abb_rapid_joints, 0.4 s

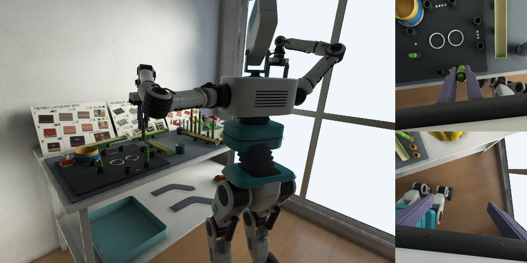R joints 6 133 27 107 -38 102 -149, 300 -323 1224, 0 0 -100, 0 -100 0, 128. L joints 92 127 -70 129 -82 98 28, 204 517 1027, 16 7 -98, 42 -91 1, 19. Torso joints 364. Base. Camera -771 600 1285, 90 -34 -28, -34 -94 3
T_ROB_R: MoveAbsJ [6.1,133.0,26.5,107.1,-38.1,101.7,-148.8], vmax, fine, tool0;
T_ROB_R: g_MoveTo 128.0;
T_ROB_L: MoveAbsJ [92.3,127.4,-70.4,129.4,-81.6,98.2,28.0], vmax, fine, tool0;
T_ROB_L: g_MoveTo 18.9;
Set_torso [363.6];
Set_base [0.0,0.0,0.0];

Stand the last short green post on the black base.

T_ROB_R: MoveAbsJ [6.1,133.0,26.6,106.9,-38.1,101.8,-148.9], vmax, fine, tool0;
T_ROB_L: MoveAbsJ [92.1,137.7,-82.2,123.0,-88.0,88.5,10.4], vmax, fine, tool0;
T_ROB_L: g_MoveTo 0.0;
